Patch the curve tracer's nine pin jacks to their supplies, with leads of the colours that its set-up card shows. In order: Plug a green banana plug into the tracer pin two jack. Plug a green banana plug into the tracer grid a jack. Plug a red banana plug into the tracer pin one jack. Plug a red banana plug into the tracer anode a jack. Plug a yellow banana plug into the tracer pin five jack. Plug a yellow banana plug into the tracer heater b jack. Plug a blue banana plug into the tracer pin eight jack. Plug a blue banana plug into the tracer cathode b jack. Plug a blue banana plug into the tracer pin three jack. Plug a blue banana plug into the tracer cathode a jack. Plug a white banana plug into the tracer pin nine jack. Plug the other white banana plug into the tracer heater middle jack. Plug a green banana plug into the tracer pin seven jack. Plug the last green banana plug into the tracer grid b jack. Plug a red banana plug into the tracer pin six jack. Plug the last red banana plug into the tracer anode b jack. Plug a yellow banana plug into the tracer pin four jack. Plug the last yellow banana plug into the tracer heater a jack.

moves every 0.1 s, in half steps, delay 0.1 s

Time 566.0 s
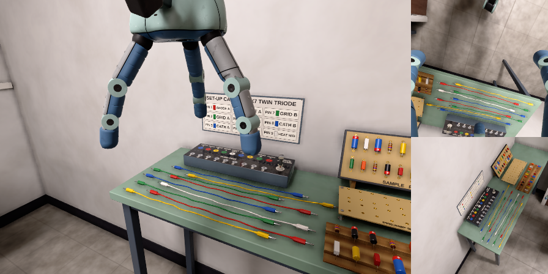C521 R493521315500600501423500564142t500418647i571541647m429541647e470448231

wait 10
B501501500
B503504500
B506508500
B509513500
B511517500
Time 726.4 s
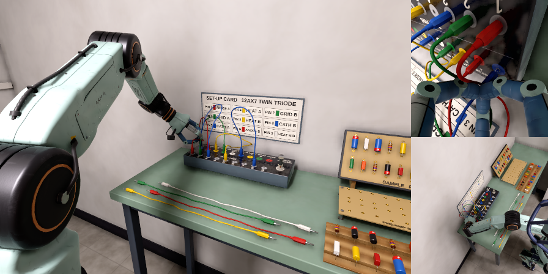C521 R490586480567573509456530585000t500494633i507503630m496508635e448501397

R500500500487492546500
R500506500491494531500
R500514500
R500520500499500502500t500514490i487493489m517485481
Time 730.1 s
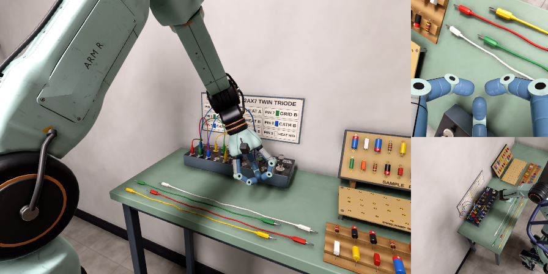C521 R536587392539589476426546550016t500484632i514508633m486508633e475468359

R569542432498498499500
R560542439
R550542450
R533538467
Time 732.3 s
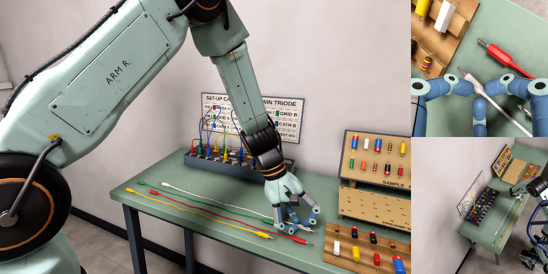C521 R557608373542588479422547541016t500484632i514507632m486508632e493480358

Ri495498500m504498500
R498510499t500504501i495498500m505497500
Ri499500500m505497500
Ri500500499m505497500
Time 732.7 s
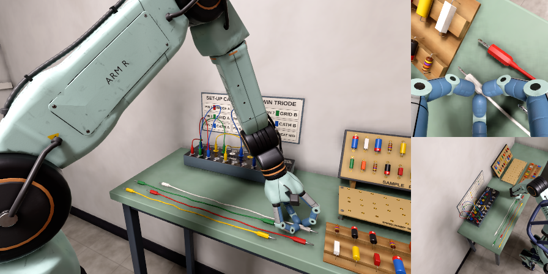C521 R557608373542588478422547541010t500485632i511506634m491505633e493480358

Rt500501499i495497497m503498497
Rt500505496i490494493m508495492
Rt500509494i486492489m512493488
Rt500509495i485493489m514493488
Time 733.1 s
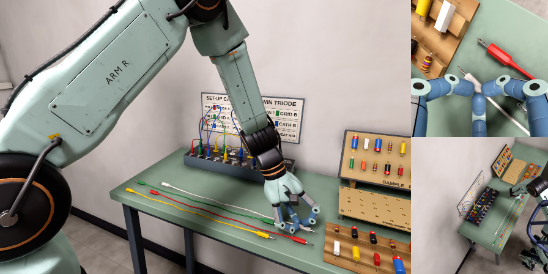C521 R556608373542588478422547541007t500486630i510504633m491503633e493480358

Rt500506498
Rt500504500
hold
R500496500i487495490
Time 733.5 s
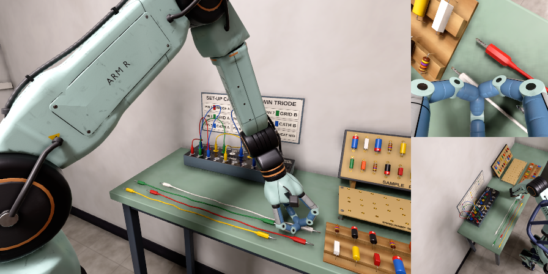C521 R556609373542588479422547541001t500491627i508502632m492501632e493480358

R500488500t500504499m514495489
R502480501
R500472500
R500466500
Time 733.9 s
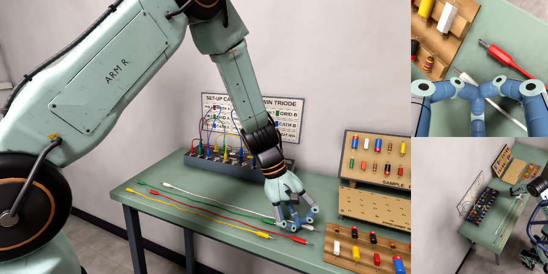C521 R557606373542588479422547541001t500491628i508502632m492502632e491477357

R500466500
R500480500
hold
hold
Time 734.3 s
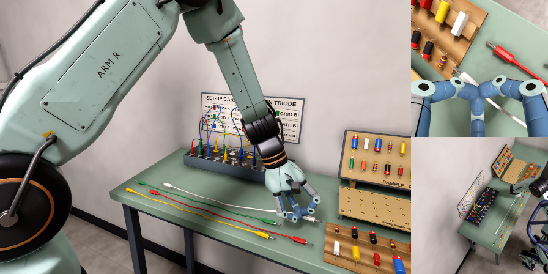C521 R556600373542588479422547541001t500491628i508502632m492502632e489475355

R497478509504502506500
R494454521511506510500
R492438533522510521500
R489434541533514533500
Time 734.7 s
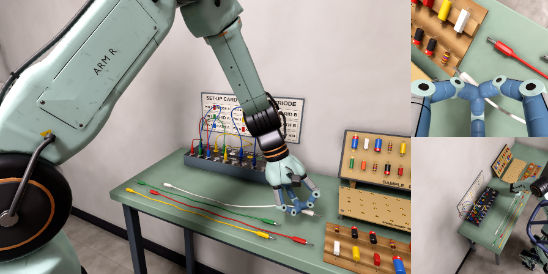C521 R556595375538591481421542544001t500491628i508502632m492502632e487472353

R492438546538514537500
R494444545540516538500
R495452543540516538500
R496460539540514536500
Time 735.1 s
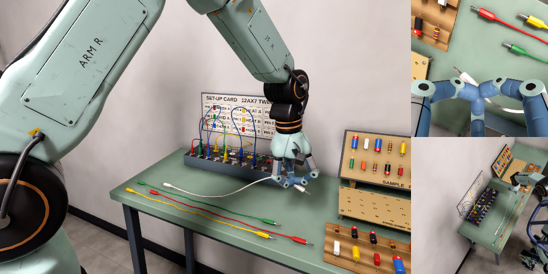C521 R553582385512599503420508559001t500491628i508502632m492502632e486468347

R498466535541516538500
R499468533541516538500
R499472533540516538500
R499474533540516538500
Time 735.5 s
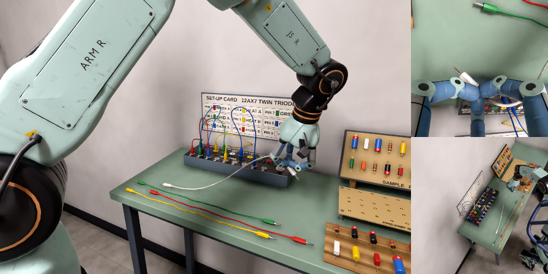C521 R551574394488594531430469565001t500491628i508502632m492502632e491470343

R499478533541516538500
R499480533541516538500
R497482537540516538500
R494486547538514537500
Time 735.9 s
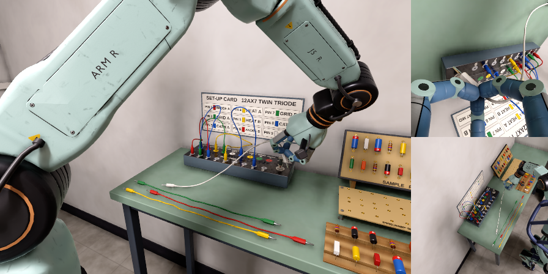C521 R550567403467571562454430556001t500491628i508502632m492502632e502478341

R489488566530512528500
R483494583520508520500
R482512585511504510500
R484530573
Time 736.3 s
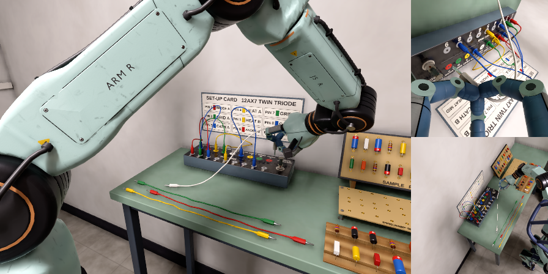C521 R547564417461552576472415544001t500491628i508502632m492502632e505483344

R490538545
R496538516
R499524502
hold
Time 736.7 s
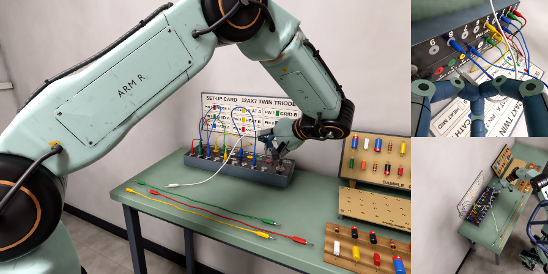C521 R545571427460550577474413543001t500491628i508502632m492502632e506488350

hold
R500500500
hold
hold
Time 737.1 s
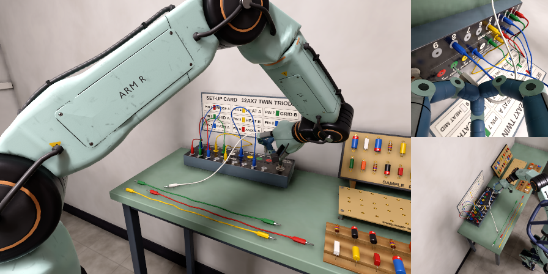C521 R545573427461550577474413543001t500491628i508502632m492502632e507489350

hold
hold
R499514502
R501528504
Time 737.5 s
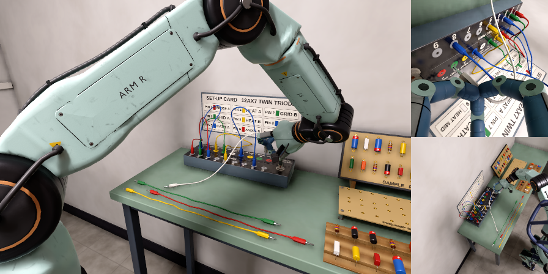C521 R545573427461550577473413543001t500491628i508502632m492502632e507489350

R502532505499502502500
R502532505497502501500
R501530504
R501526504497500501500
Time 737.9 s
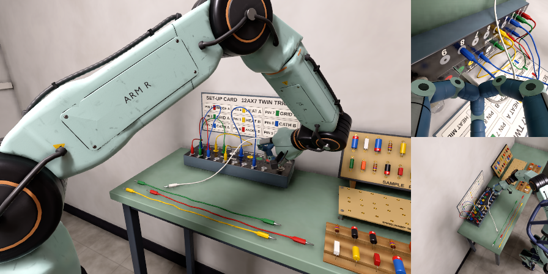C521 R545579428461550577474414543001t500491628i508502632m492502632e509493351

R503518510
R502514513
R502510513
R502506511
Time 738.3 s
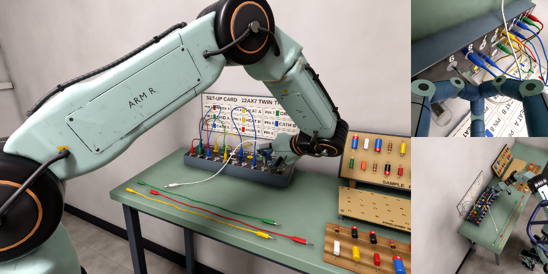C521 R546584430461551576475414544001t500491628i508502632m492502632e510496353

R501506509
R499506508
R501506504
R501506498
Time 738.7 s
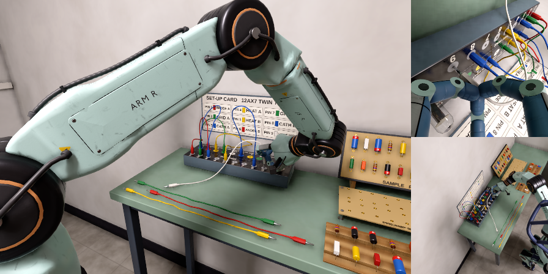C521 R546585433461551577475414544001t500491628i508502632m492502632e511498354

R499506496
R499506497
Rt500505498i486494489m515494489
hold
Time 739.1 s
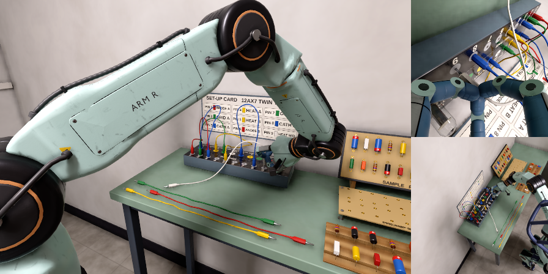C521 R546586432461551577475414544001t500491628i508502632m492502632e511498354

hold
Ri485494489
hold
hold
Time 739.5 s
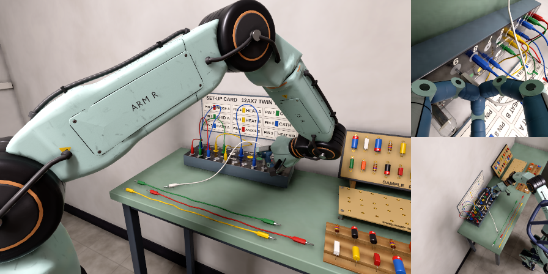C521 R546586432461551577475414544000t500492629i508503632m492502633e511498354

Rt500505497m516493488
hold
R500502500498500499500t500507496i483492486m518492485
R500502500484502492500t500510493i478490480m522490480
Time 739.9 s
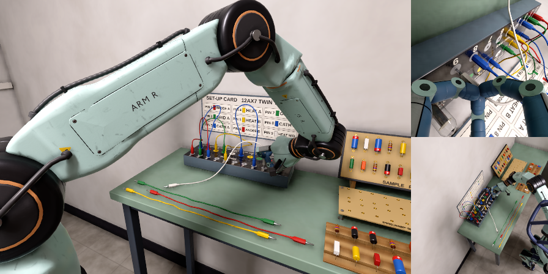C521 R546586432461551577475414544000t500492629i508503633m492502633e511498354

R498500499467502486500t500511492i478489479m523489478
R498498499458500481500
R500500500456500480500t500511492i477489479
R500500500458502481500
